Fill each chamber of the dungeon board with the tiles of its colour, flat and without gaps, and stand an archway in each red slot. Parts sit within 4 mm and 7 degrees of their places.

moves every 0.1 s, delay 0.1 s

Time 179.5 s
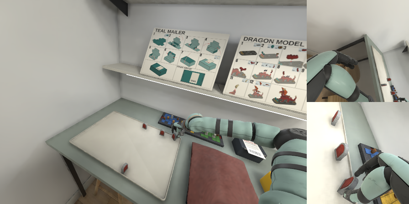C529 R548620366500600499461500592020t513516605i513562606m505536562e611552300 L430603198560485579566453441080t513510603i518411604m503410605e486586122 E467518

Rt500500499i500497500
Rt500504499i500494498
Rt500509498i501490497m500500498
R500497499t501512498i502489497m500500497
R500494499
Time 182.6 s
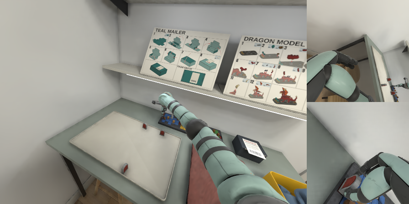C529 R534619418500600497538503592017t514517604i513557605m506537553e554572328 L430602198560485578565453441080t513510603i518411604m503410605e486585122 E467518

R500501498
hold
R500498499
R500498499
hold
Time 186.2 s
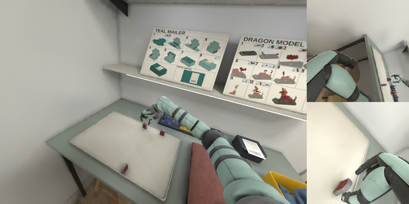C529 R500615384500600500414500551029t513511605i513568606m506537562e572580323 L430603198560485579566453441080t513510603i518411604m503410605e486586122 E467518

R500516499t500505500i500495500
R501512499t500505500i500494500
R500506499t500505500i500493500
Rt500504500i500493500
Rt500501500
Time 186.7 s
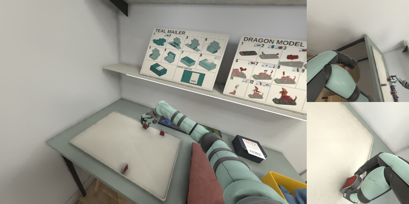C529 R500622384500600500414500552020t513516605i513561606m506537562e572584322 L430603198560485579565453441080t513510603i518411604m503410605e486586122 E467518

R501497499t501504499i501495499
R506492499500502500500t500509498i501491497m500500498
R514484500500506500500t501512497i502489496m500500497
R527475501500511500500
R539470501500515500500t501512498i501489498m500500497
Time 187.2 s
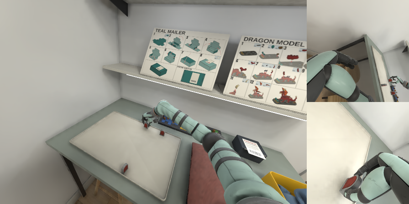C529 R503619384500600500417500556017t513518604i513557605m506537560e575582322 L430603198560485578565453441080t513510603i518411604m503410605e486586122 E467518

R548475502500519500500i501489498
R554485503500522500500m500500497
R556493503499523500500
R557497503499523499500
R556498503500522499500m500500498
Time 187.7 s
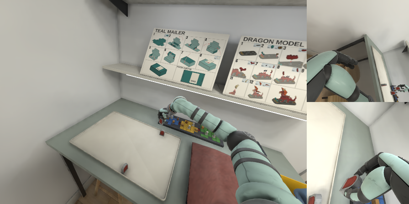C529 R529609386500600500443500582017t513518605i513558606m506537556e594571315 L430603198560485578566453441080t513510603i518411604m503410605e486586122 E467518

R556498503500523499500
R557498502499523500500
R556498502500523500500m500501498
R556498503500523499500
R556498503499522499500
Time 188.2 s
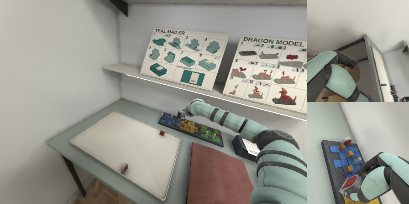C529 R561609388499600499484501599017t513518605i513558606m506537554e608557305 L430603198560485578566453441080t513510603i518411604m503410605e486586122 E467518

R556498503499522499500
R555498502500523499500
R550500501500521499500
R542502501500517499500
R528509501500511499500
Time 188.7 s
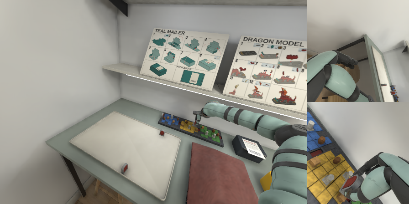C529 R591610390499600498526502596017t513518605i513558606m506538553e610547300 L430603198560485578566453441080t513510603i518411604m503410605e486586122 E467518

R516515500500507499500
R507514499
R501509499
R499504499
hold
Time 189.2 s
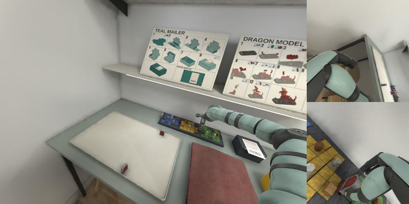C529 R600617391499600498538502592017t513518605i513558606m506538553e611552300 L430603198560485579566453441080t513510603i518411604m503410605e486586122 E467518

hold
R499498498501500500500
R499499497502500500500
R500500498
R500501499
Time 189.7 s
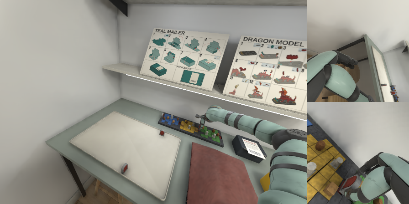C529 R600618390500600500538501593017t513518605i513558606m506538553e611552300 L430603198560485579566453441080t513510603i518411604m503410605e486586122 E467518

R500503499
R500504499
hold
hold
hold
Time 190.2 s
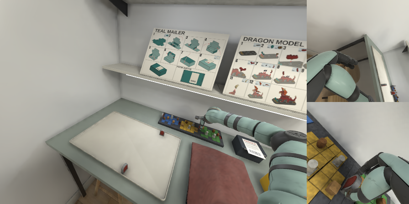C529 R600620390500600500538500593017t513518605i513558606m506538553e611554300 L430603198560485579566453441080t513510603i518411604m503410605e486586122 E467518

hold
hold
R499498498
hold
hold
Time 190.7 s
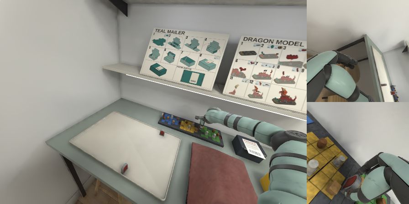C529 R600620390500600500538500593017t513518605i513558606m506538553e611553300 L430603198560485579566453441080t513510603i518411604m503410605e486586122 E467518

R500499499501501500500t501508499i501491498
R499500499501502499500t500503499i500497499
R499500498500501499500t500499500i500501500
Rt500499500i500501500
Rt500498500i500501500
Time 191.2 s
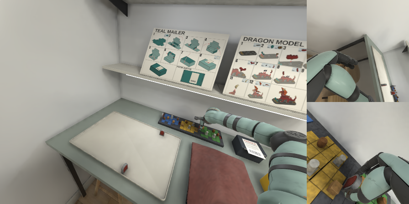C529 R600621390501600500539499592019t513517605i513560606m506538553e611554300 L430603198560485579566453441080t513510603i518411604m503410605e486586122 E467518

R500497499t500497500i500502500
R500495499t500495500i500507500m500500501
R500493499t500494500i500508500m500499505
R499489499t500496500i500505500m500498506
R498485499m500499506
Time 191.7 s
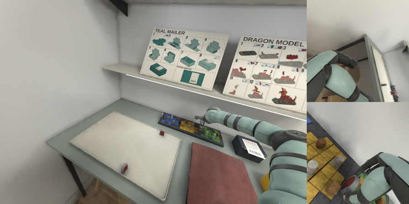C529 R600619390501600500539499592028t513512605i512567606m506537556e611553300 L430603198560485579566453441080t513510603i518411604m503410605e486586122 E467518

R495483497500497500500m500500505
R490484496500493500500
R480489494500487500500
R470495491500480500500
R462497489500475500500
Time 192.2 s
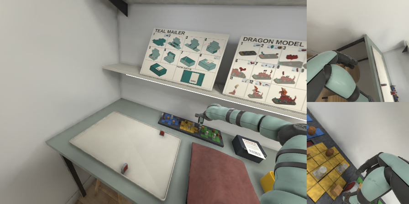C529 R593613389501600501524499597029t513511605i512568606m506536562e611546300 L430603198560485579566453441080t513510603i518411604m503410605e486586122 E467518

R456497488500471501500
R454498487499469501500
R454498487499469501500
R454498487500469501500
R454498487500469501500
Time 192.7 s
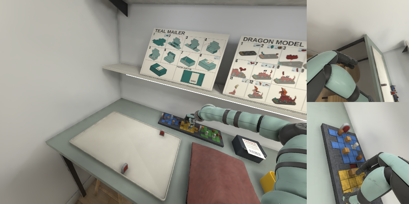C529 R569613382501600500469500595029t513511605i512568606m506537562e611545299 L430603198560485579566453441080t513510603i518411604m503410605e486586122 E467518

R453498487500469501500
R453498487500469500500
R453498487500470500500
R454498488500470501500
R459499489499472501500
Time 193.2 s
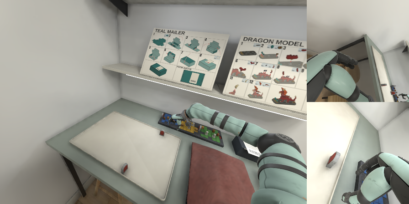C529 R543613376501600500421500562029t513511605i512568606m506537562e608561304 L430603198560485579566453441080t513510603i518411604m503410605e486586122 E467518

R466501490500477500500
R475502492500484500500
R485502495500490501500
R493501497500495501500
hold
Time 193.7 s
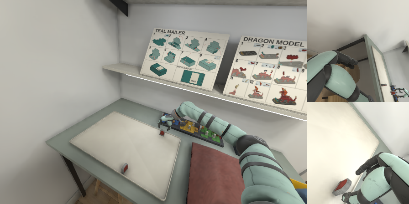C529 R529614372500600500405500532029t513511605i512568606m506537562e599572311 L430603198560485579566453441080t513510603i518411604m503410605e486586122 E467518

hold
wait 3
R501499500
hold
hold
hold
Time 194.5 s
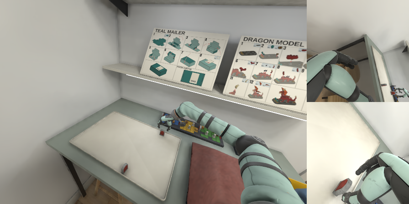C529 R529615372500600500405500532029t513511605i512568606m506537562e599572311 L430603198560485579566453441080t513510603i518411604m503410605e486586122 E467518

R500507498500501500500t500505500i500494500
R500515498
R500516499t500505500i500494500
R500512499t500505500i500493500
R500506498t500504500i500493500
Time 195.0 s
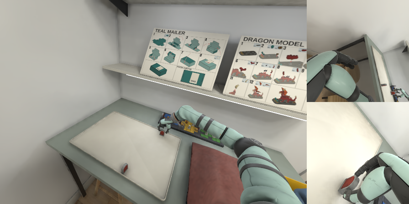C529 R529621372500600500406500533021t513515605i513561606m506537562e598575311 L430603198560485579566453441080t513510603i518411604m503410605e486586122 E467518

Rt500504500i500493500
Ri501495499
R500497500500501499500t500507499i501492498m500500499
R503492502500504500500t501512497i502489496m500500497
R506484505500508500500
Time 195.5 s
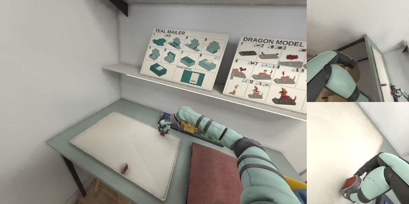C529 R530622372500600500406500534018t513517605i513557606m506537561e598576311 L430603198560485579566453441080t513510603i518411604m503410605e486586122 E467518

R513476510500516500500t501514497i502488497m500500497
R519472515500524500500m500500497
R523478519500529499500t501513498i501487497
R526488522500533499500
R528495523501535500500t501512498m500500497
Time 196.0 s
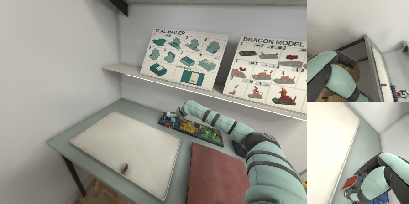C529 R539611381501600499428501569017t513518605i513557606m506537557e602566310 L430603198560485579566453441080t513510603i518411604m503410605e486586122 E467518

R528498523500535500500
R528498523500535499500
R528498523500535499500
R528499523500535499500m500501499
R527501522500535499500
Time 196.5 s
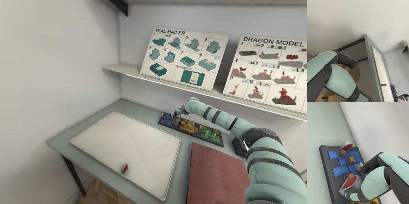C529 R555611394500600498487502599017t513517605i512557605m506537554e601562311 L430603198560485579566453441080t513510603i518411604m503410605e486586122 E467518

R525507520500531499500
R521513517500527499500
R514512512501519499500
R508509506501511499500
R504505501500505499500
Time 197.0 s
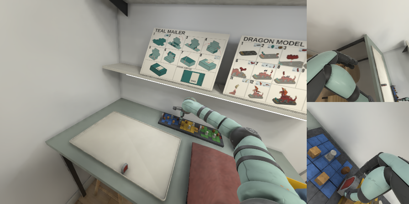C529 R566616404499600498535502594017t513517605i512556605m506538553e594567316 L430603198560485579566453441080t513510603i518411604m503410605e486586122 E467518

hold
hold
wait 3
R499497499
hold
hold
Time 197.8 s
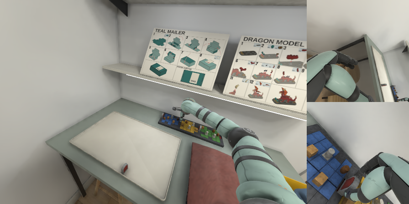C529 R567617404500600498538502593017t513517605i512556605m506538553e592568317 L430603198560485579566453441080t513510603i518411604m503410605e486586122 E467518

hold
R501499500502499500500
R502499501503498500500
R501500500
R500501499500499500500
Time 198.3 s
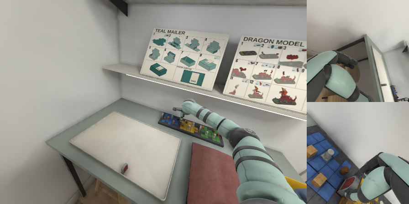C529 R567618405500600500536500593017t513517605i512556605m506538553e593568316 L430603198560485579566453441080t513510603i518411604m503410605e486586122 E467518

R500503499
R500505499
R500505499
hold
hold
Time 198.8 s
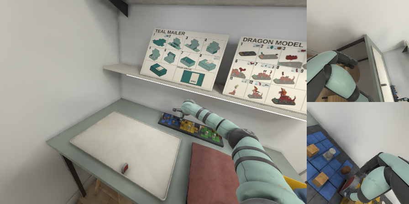C529 R567619405500600500535500593017t513517605i512556605m506538553e593569317 L430603198560485578565453441080t513510603i518411604m503410605e486586122 E467518

hold
R501497499
R501494499
R501494499
hold
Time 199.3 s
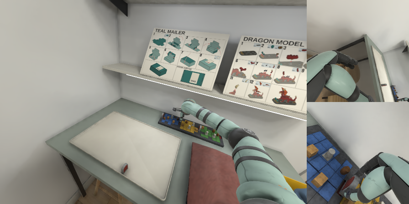C529 R567618405500600500536500593017t513517605i512556605m506538553e593569316 L430603198560485579566453441080t513510603i518411604m503410605e486586122 E467518

hold
hold
R500497497506498506500
R500497496511496511500
R500497496508497507500
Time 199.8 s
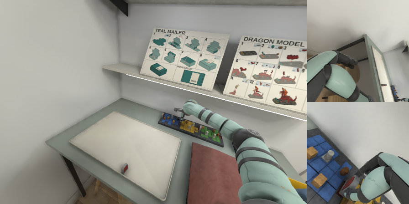C529 R567617404494600506534496594017t513517605i512556605m506538553e596568315 L430603198560485579565453441080t513510603i518411604m503410605e486586122 E467518

R500499498
R499500499t499513497i502488497
R499501499500500501500
R500502499
R500503499
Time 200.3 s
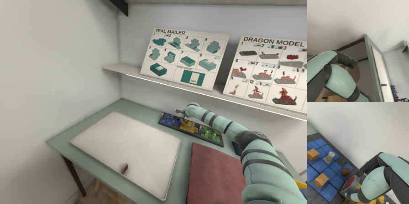C529 R567618404489599510532494594017t512517605i512557606m506538553e599567312 L430603198560485578565453441080t513510603i518411604m503410605e486586122 E467518

R500502498
hold
hold
R499497500t502513498
R499493499
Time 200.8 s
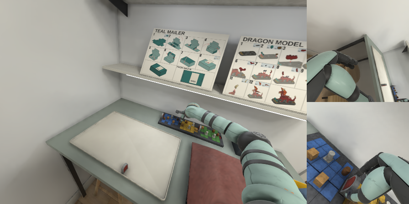C529 R567619405489599511532494594017t511517604i513557606m506538553e599568312 L430603198560485579566453441080t513510603i518411604m503410605e486586122 E467518

R500493499
hold
hold
hold
R501498499496503502500
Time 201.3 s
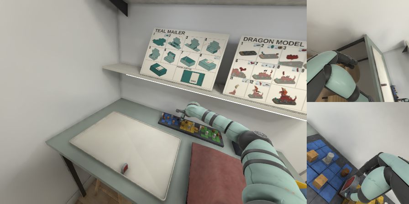C529 R567617404489599510532494594017t512517605i513557606m506538553e599567312 L430603198560485579566453441080t513510603i518411604m503410605e486586122 E467518

R502498500493506504500
R501499500495504503500
R500501499
R500503498
R500504499
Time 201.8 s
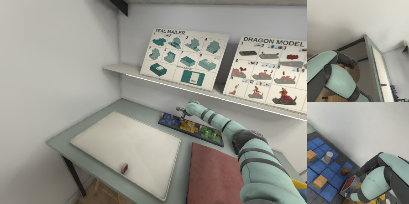C529 R567618404485599504538502593017t512517605i513557606m506538553e597568313 L430603198560485579566453441080t513510603i518411604m503410605e486586122 E467518

R500502499
hold
hold
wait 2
R499499499t501510498i501491498
R499500499t500503499i500497499
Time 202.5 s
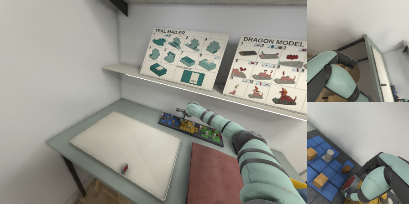C529 R567620404485599504538502593017t512517605i513557606m506538553e597569313 L430603198560485579566453441080t513510603i518411604m503410605e486586122 E467518

Rt500499500i500501500
Rt500499500i500501500
Rt500498500i500502500
Rt500498500i500502500
R500496499t500495500i500507500m500500501
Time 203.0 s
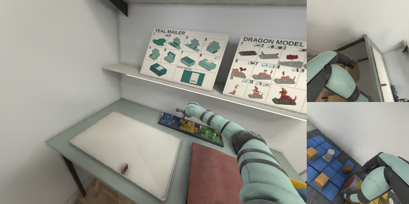C529 R567620405485599504538502593020t512515605i512559606m506538553e597569314 L430603198560485579566453441080t513510603i518411604m503410605e486586122 E467518

R500493499t500494500i500509500m500499505
R499488499t501496500m500499506
R498484497500499500500t501499500i501503500m499499506
R493479492499494499500m499500504
R487476486500488499500t500501500m500500503
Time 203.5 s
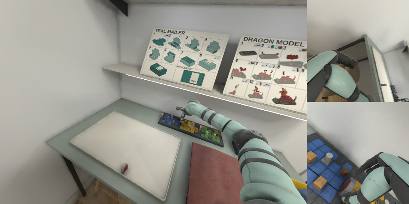C529 R567616404485599504537502593030t513510605i512568606m506536559e597567313 L430603198560485579566453441080t513510603i518411604m503410605e486586122 E467518

R480482478500480499500
R473491470500473499500m500500501
R468496466500469499500
R466498464500466499500
R465498463500466499500
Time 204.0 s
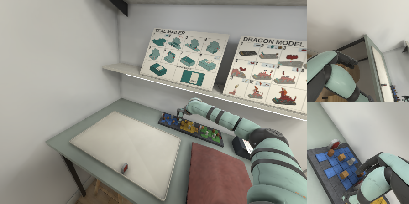C529 R555610391488599498497501600029t513511605i513568606m505536562e604559308 L430603198560485579566453441080t513510603i518411604m503410605e486586122 E467518

R465498463500466499500
R465499463500465499500
R465499463500466499500
R465498463501466500500
R465497462501465500500
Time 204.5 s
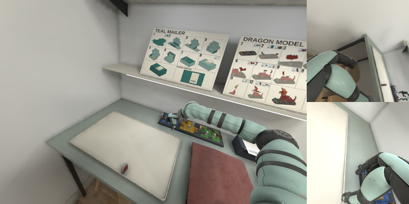C529 R536610371494600493437502577029t513511605i513568606m505536562e606559306 L430603198560485579566453441080t513510603i518411604m503410605e486586122 E467518

R465498462501465500500
R465498463501466500500
R465498462501466500500
R465498462501466500500
R465498462501466501500
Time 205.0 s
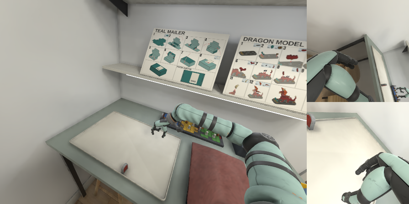C529 R519610353499600494404501529029t513511605i513568606m505536562e601567311 L430603198560485579566453441080t513510603i518411604m503410605e486586122 E467518

R465499462501466501500
R466499462501466501500
R466498463501466501500
R466498463501466501500
R467499464501467501500
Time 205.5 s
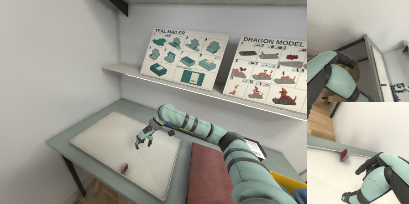C529 R498610331501600498409500458029t513511605i513568606m505536562e585577319 L430603198560485579566453441080t513510603i518411604m503410605e486586122 E467518

R470504467501470501500
R475508471501475501500
R483509480500482501500
R490508488500489501500e483512499
R496504494
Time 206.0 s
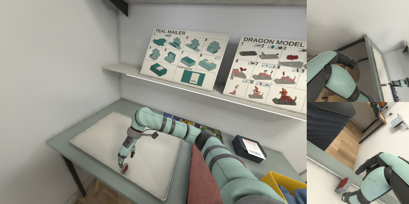C529 R484613315501600500442500418029t513511605i513568606m505536562e565583324 L430603198560485579565453441080t513510603i518411604m503410605e486586122 E467518

hold
hold
hold
hold
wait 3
R501508500500497500500t500505500i500495500
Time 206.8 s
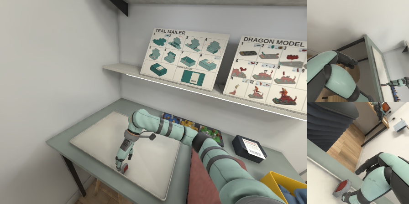C529 R482614313500600500445500416029t513511605i513568606m505536562e563585324 L430603198560485578565453441080t513510603i518411604m503410605e486586122 E467518

R501516500500495500500
R501516500t500505500i500495500
R501512500500499500500t500505500i500494500
R500506499t500504500i500494500
Rt500505500i500494500
